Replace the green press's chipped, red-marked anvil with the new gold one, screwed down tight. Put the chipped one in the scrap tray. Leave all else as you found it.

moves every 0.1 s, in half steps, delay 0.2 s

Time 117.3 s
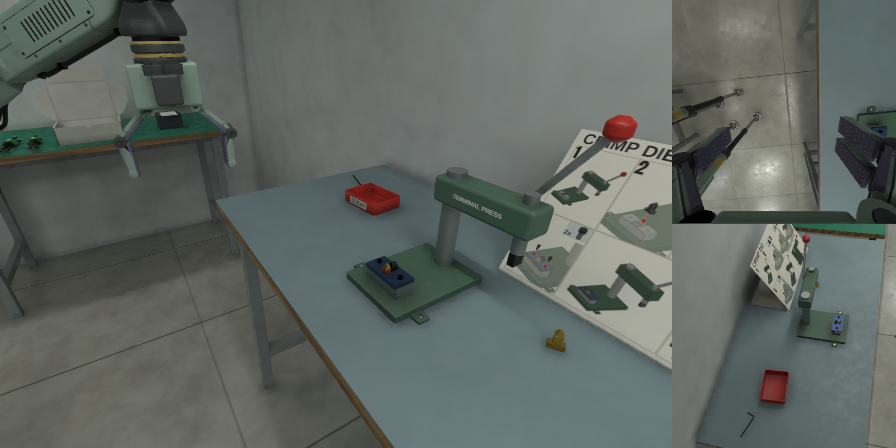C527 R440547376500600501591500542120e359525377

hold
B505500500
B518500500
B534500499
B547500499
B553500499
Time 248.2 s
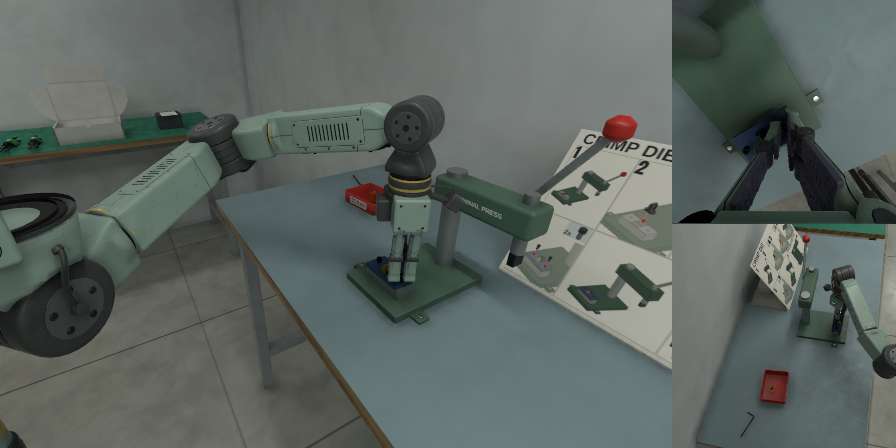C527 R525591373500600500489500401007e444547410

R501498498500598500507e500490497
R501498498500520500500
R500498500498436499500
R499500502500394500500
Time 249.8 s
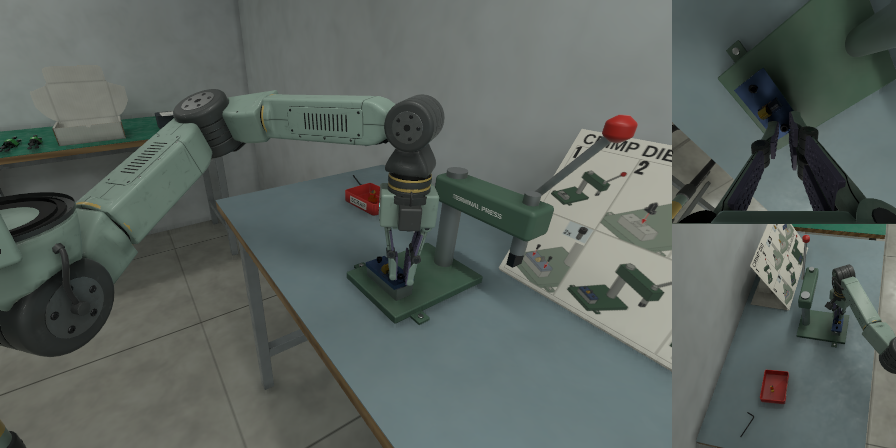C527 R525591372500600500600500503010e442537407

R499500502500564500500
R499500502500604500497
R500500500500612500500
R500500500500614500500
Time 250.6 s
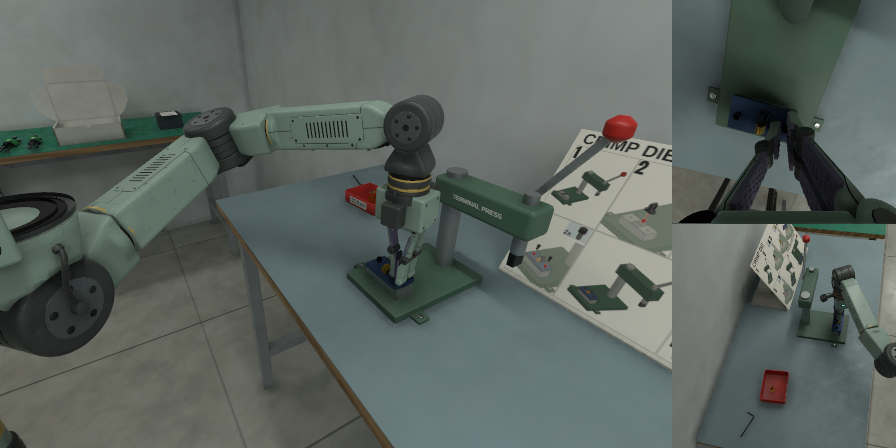C527 R525591373500600500567500426007e443544409

R503500500498614499500
R501500498498612499500
R501500498500612500500e498492499
R501500498500614500500
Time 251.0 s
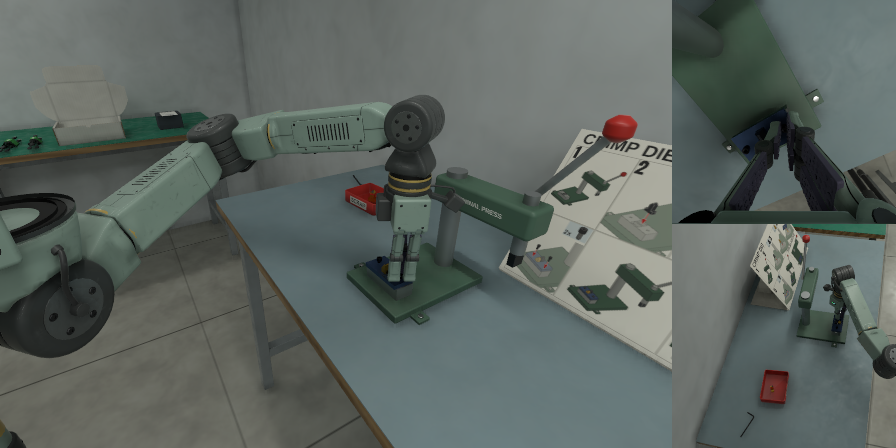C527 R525591373500600500490500401007e444547410

R501500498500606500500
R501500498500566500500
R501500498500524500500
hold
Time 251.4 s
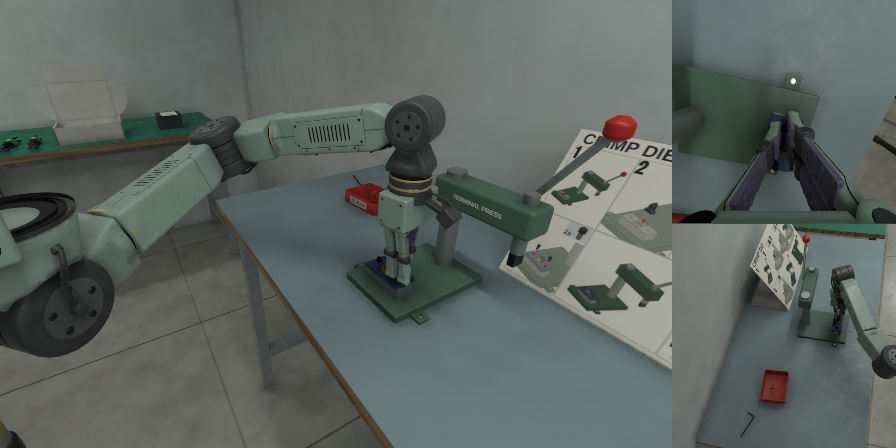C527 R525591373500600500423500437007e445548410

hold
R500500500498454499507
R500500500498408499500
R500500500500386500500
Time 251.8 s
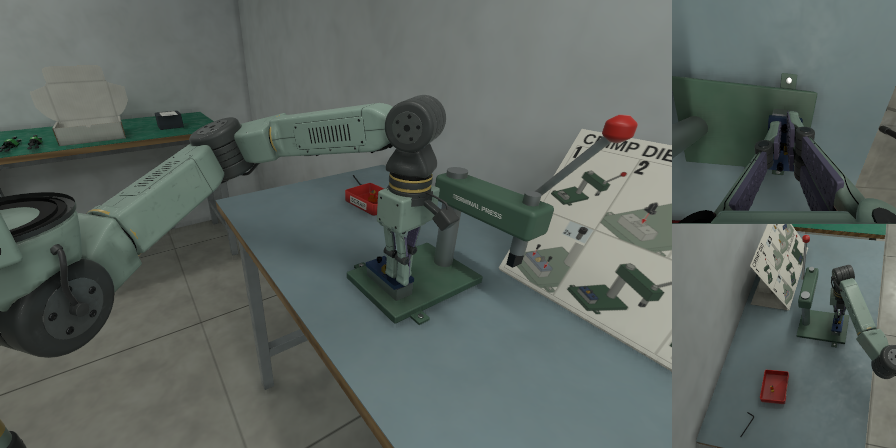C527 R525591373500600500422500437007e445549410

R500500500500384500500
R497500500500386500500
R497500500500386500500
R499500502500388500500
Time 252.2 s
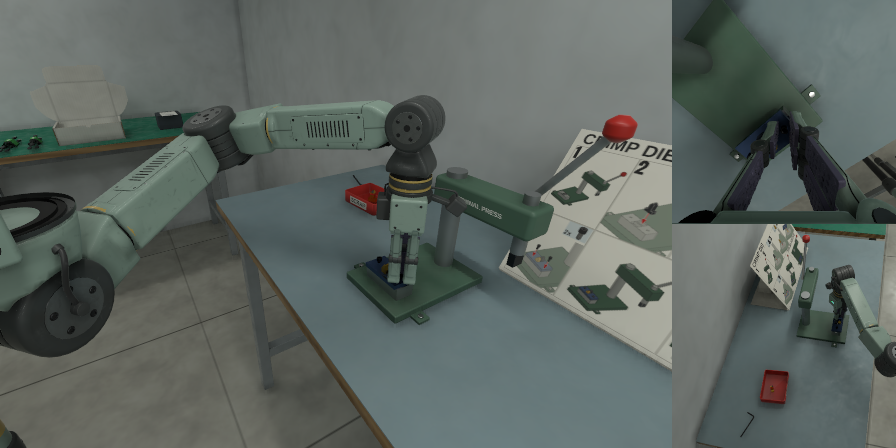C527 R525591372500600500492500400014e443544409

R500498500500386500500e495480494
R498498499500386500500e498494499
R500500497498388499500e498496499
R500500500500386500500e502504501
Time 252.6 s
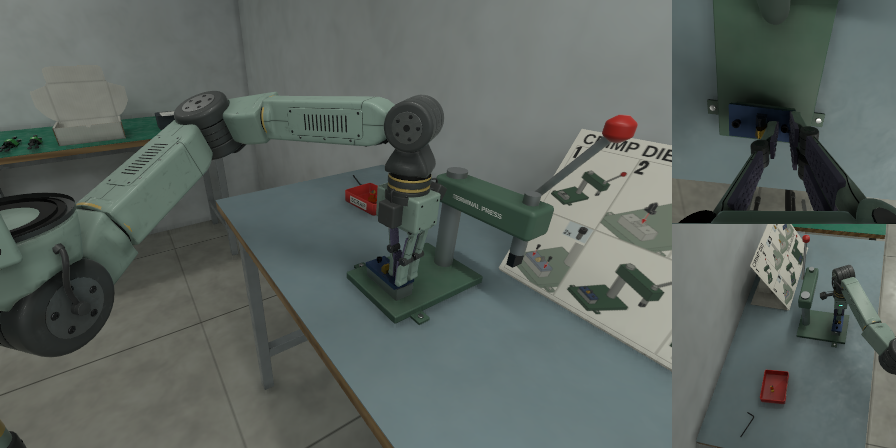C527 R525591373500600500569500427014e442538408

R500500500500388500492
R501500498500388500500e502504501
R500500500500404500500e503510502
R500502500500480500500
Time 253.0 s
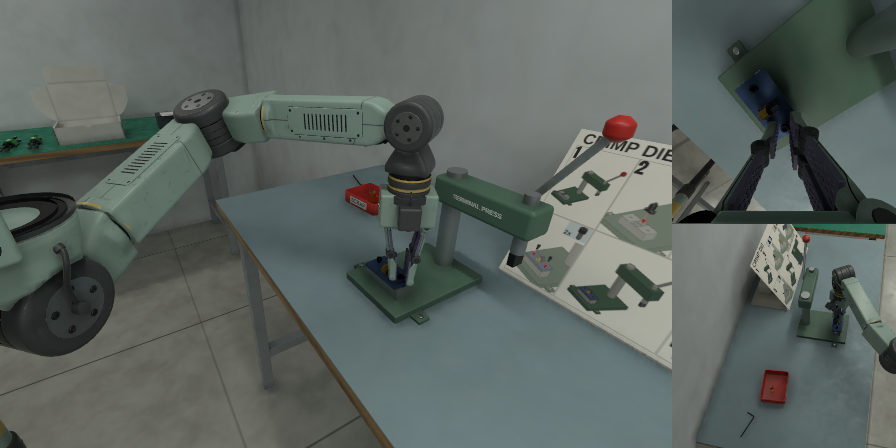C527 R525591372500600500600500503013e441537407

R500502500500564500500
R500502500500604500500
R500502500500616500500e505522506
R500502500499614502500
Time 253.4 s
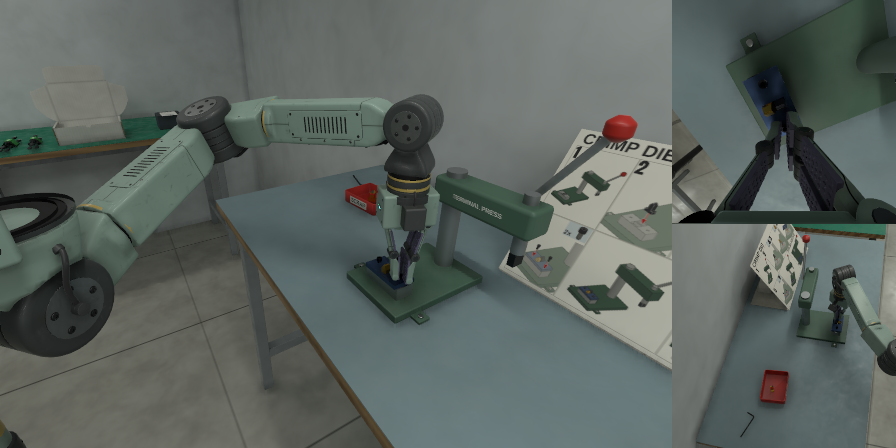C527 R524591372500600500600500500006e442540408

R502502501499614502500
R502502501498614499500
R503502500498614499500
R503502500500614500500e507512500
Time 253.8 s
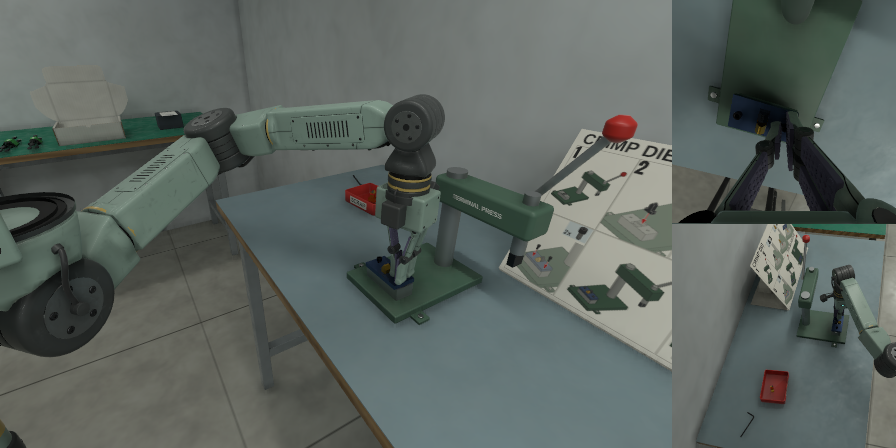C527 R525591373500600500567500426006e444545409

R501502498500614500500e503502500
R501502498500612500500e496490499
R501502498500614500500
R501502498500612500500e502506501
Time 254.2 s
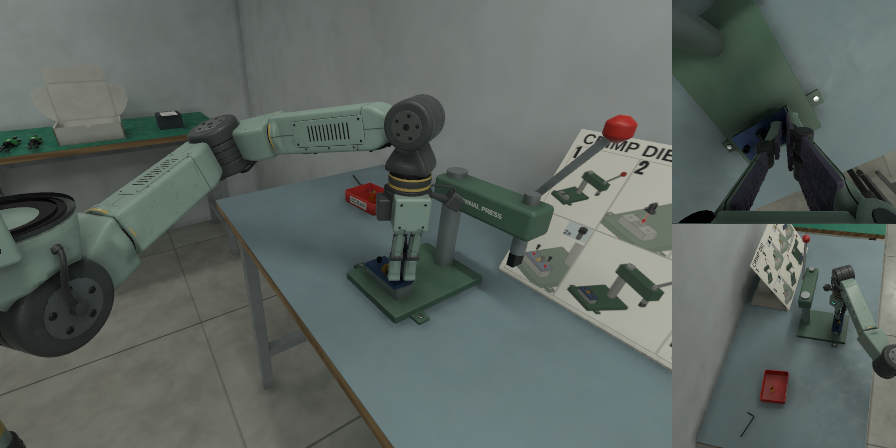C527 R525591373500600500489500401005e444548410

R501502498498596499508e497490498
R501502498500520500500
R500502500500438500500
R500500500500396500500
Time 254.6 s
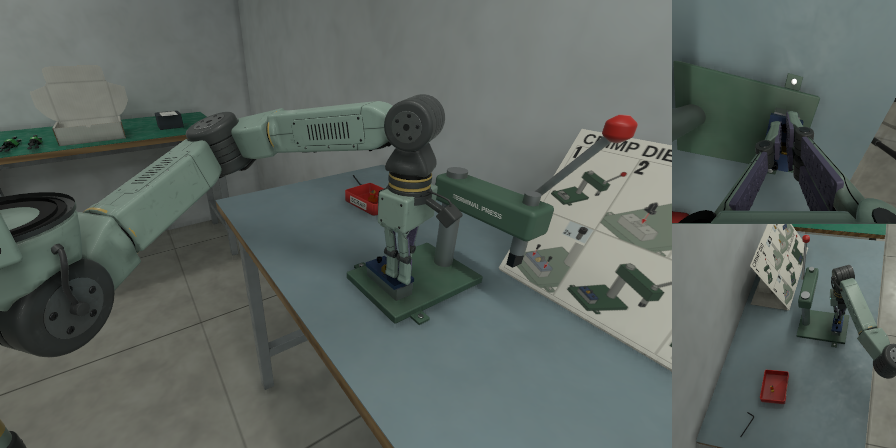C527 R525591373500600500427500432007e444546410

R497498500500388500500
R497500500500386500500
R499500502500386500500
R500500500500386500500e498494499
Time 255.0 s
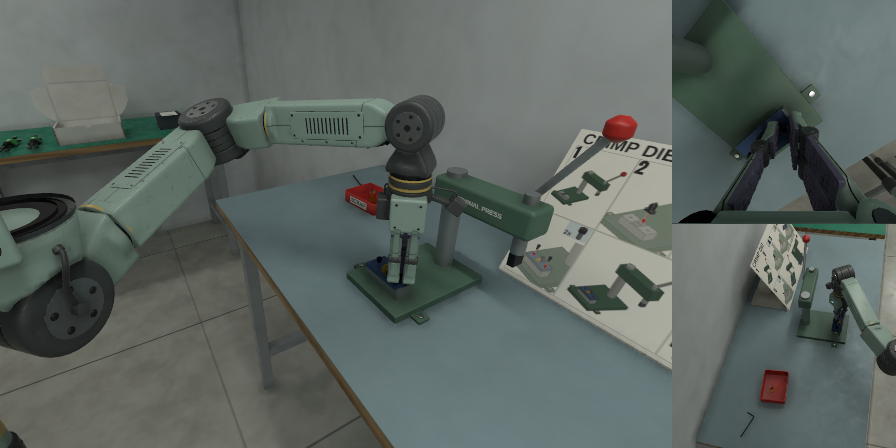C527 R525591372500600500492500400014e443540408

R500498500498388499500
R498500499498386499500e499508504
R498500499500386500500e502504501
R501502498500386500500e504506501
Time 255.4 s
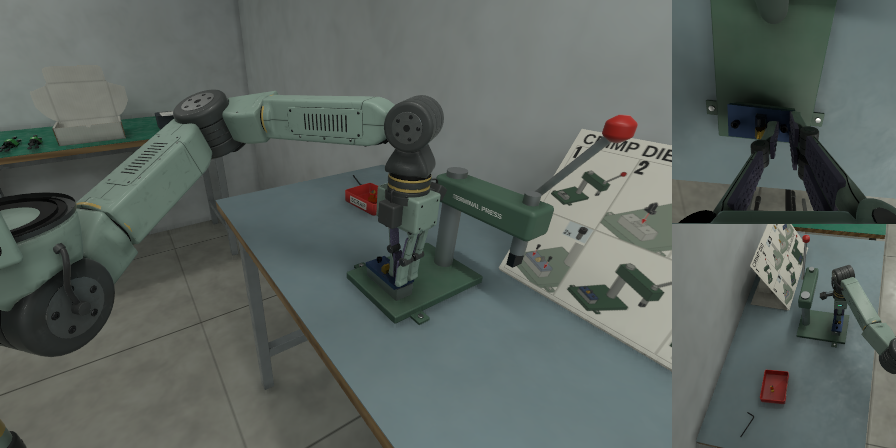C527 R525591373500600500569499427014e441537407

R501500498500388500492e503502500
R501498498500388500500
R500500500499396502500e503502500
R500500500500432500500e504516505
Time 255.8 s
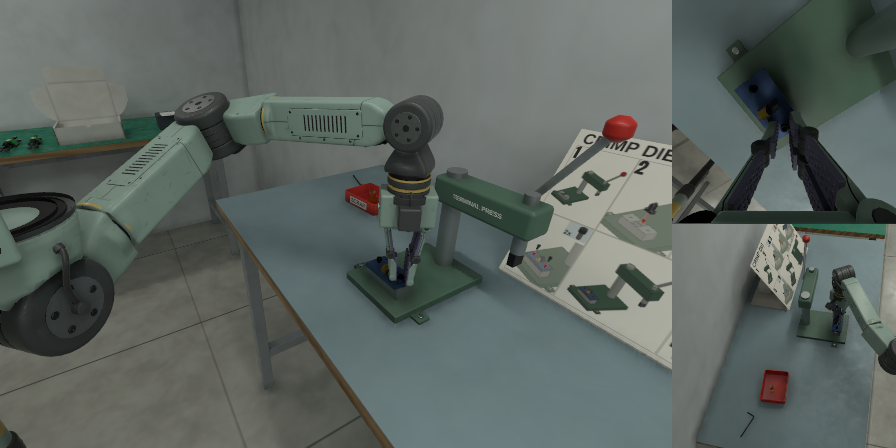C527 R525591372500600500600500502011e442538408

R501502498500476500500
hold
hold
hold
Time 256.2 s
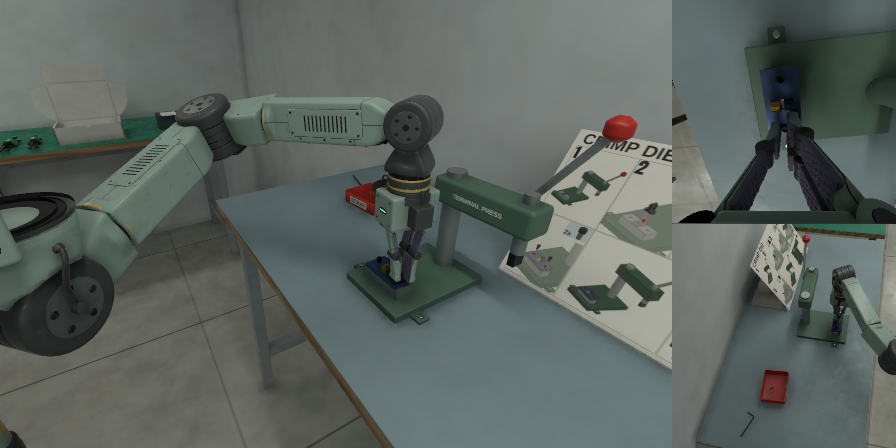C527 R524591372500600500591500542006e442539408

hold
R500502500500548500500
R500502500500594500500
R500502500498614499500
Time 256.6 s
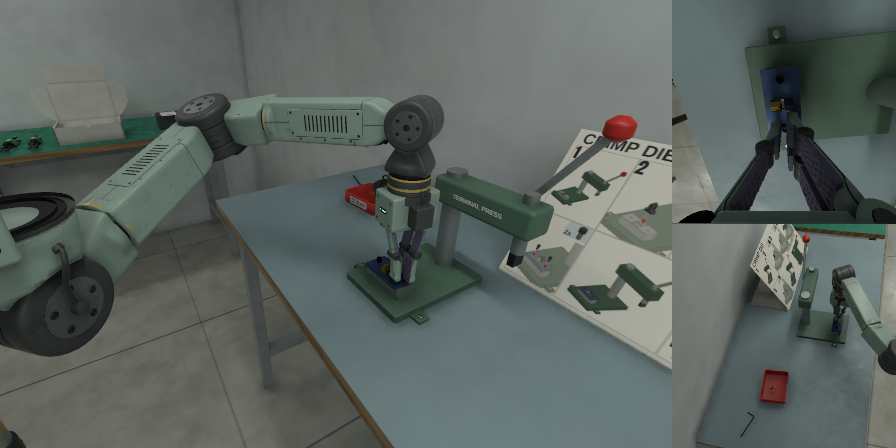C527 R524591372500600500592500539006e442539408

R500502500498614499500
R502502501500618500500
R502502501500618500500
R503502500500616500500e503512502
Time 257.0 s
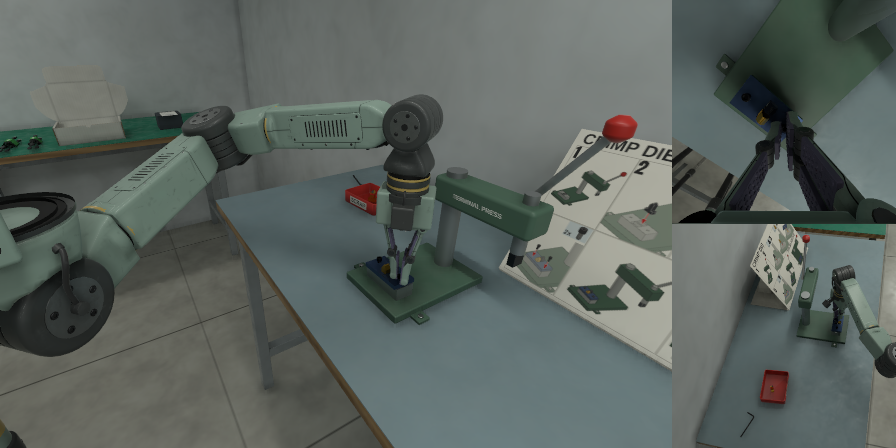C527 R524591373500600500592500460006e443544409

R501502498500614500500e503502500
R501502498500616500500
R501502498500616500500e501498498
R501502498498614499500
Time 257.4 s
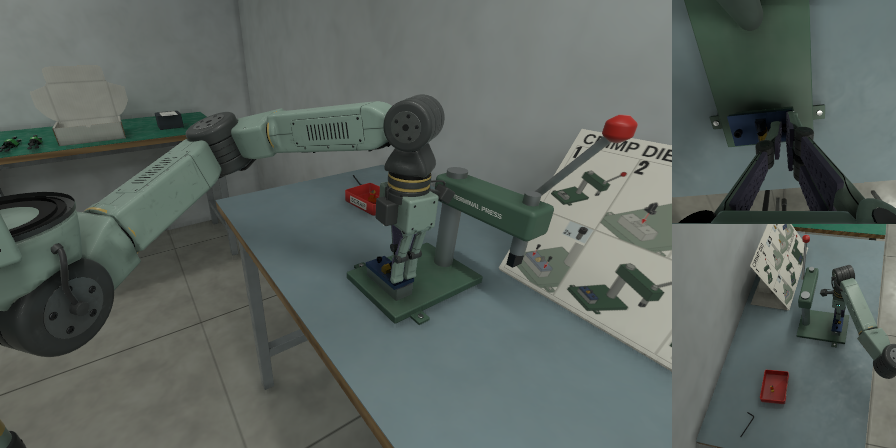C527 R525591373500600500531500405005e444547410

R501502498498616499500e502508501
R501502498500612500500e498492499
R501502498500598500508
R501502498500522500500
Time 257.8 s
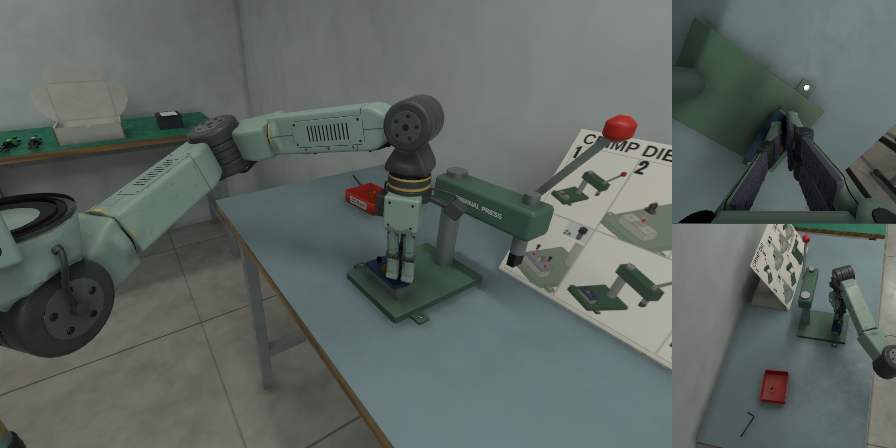C527 R525591373500600500450500413005e444548410

R500502500500436500500
R497498500500394500500
R497498500500386500500
R499500502499388502500
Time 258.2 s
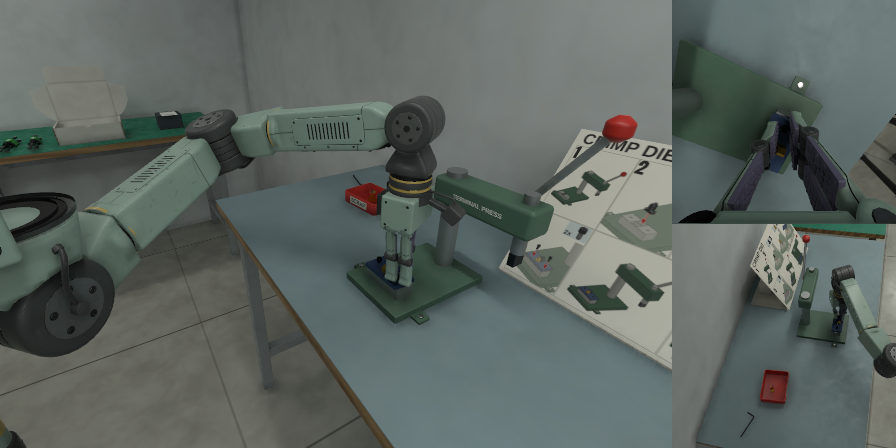C527 R525591372500600500452500412014e444545409

R500500500500386500500
R500500500500388500500e492478494
R498500499500386500500e497492498
R500500500500388500500e498496499
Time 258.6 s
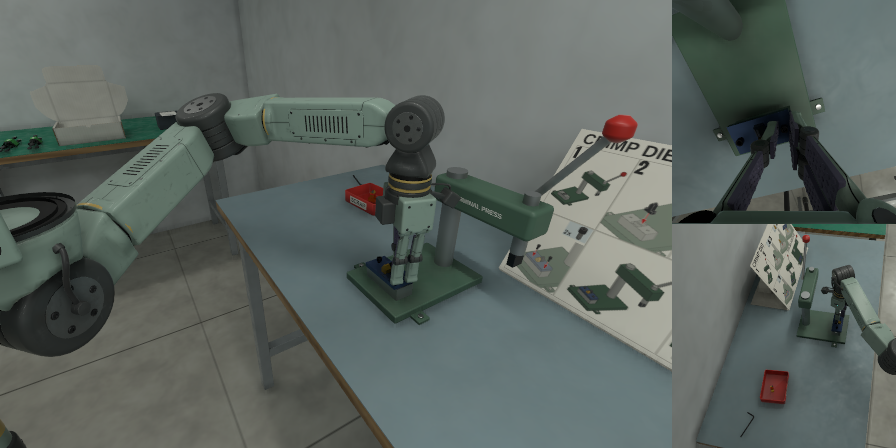C527 R525591373500600500534500406014e442538408

R500498500500388500500e502504501
R500500500500388500500
R500500497500386500492e500506503
R500500497500388500500
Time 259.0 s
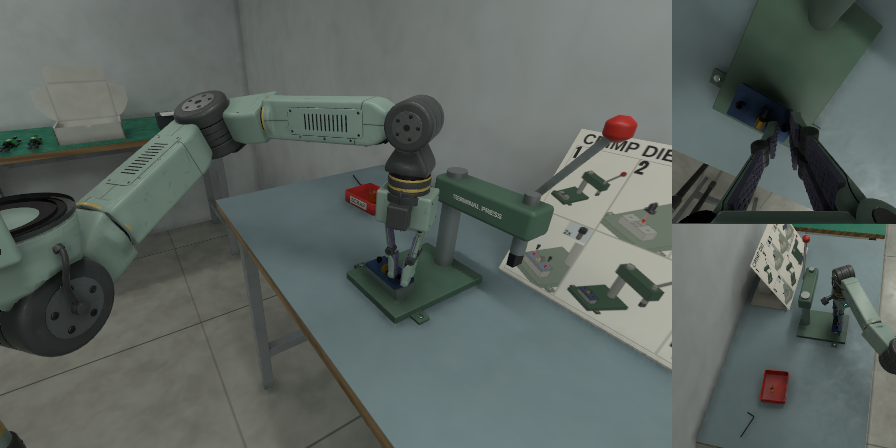C527 R525591372500600500593500462014e442537407

R500502500500404500500e497492498
R499500502500480500500
R500500500500564500500
R500500500500606500500
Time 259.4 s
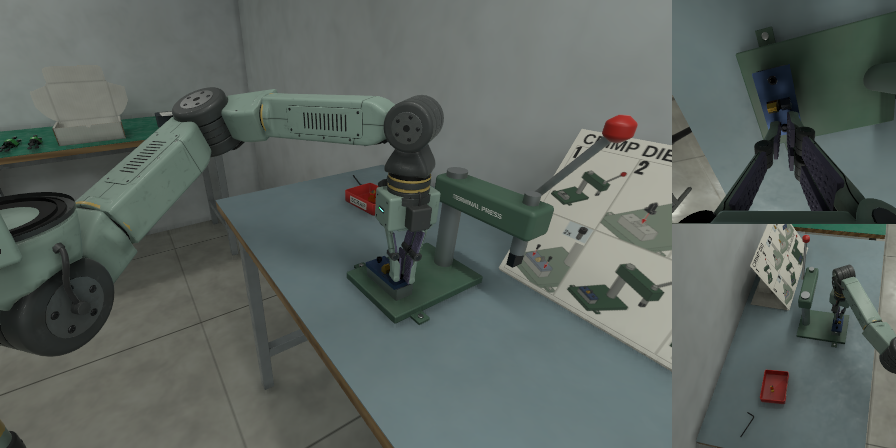C527 R524591372500600500595500532007e441536407

R500500500500614500500
R500502500500612500500
R502502501500614500500
R502502501500612500500
